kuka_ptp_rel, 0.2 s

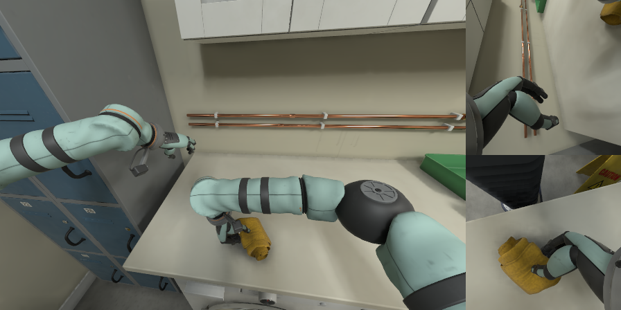R joints 104 7 -84 79 123 -113 6, 419 76 36, 44 -66 -61, -34 50 -79, 16, tips 13 25 105, 18 53 106, 4 53 105. L joints 73 94 -44 123 90 -67 18, 524 297 225, 47 34 -81, -67 74 -8, 39, tips 12 -13 105, 18 -65 105, 3 -65 106. Torso joints 214. Base. Head 15 24. Camera 167 25 481, 81 23 -54, 25 -97 -4

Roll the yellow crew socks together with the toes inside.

R: PTP_REL {A1 -1.87, A2 1.93, A3 2.48, A4 1.54, A5 -0.95, A6 2.37, A7 -1.73}
R: GRIP(25.9)
R: SET_thumb({thumb_x -1.0, thumb_y -3.7, thumb_z -0.1})
R: SET_index({index_x 0.0, index_y 2.1, index_z -0.4})
R: SET_middle({middle_x 0.0, middle_y 1.6, middle_z 0.1})
L: GRIP(39.1)
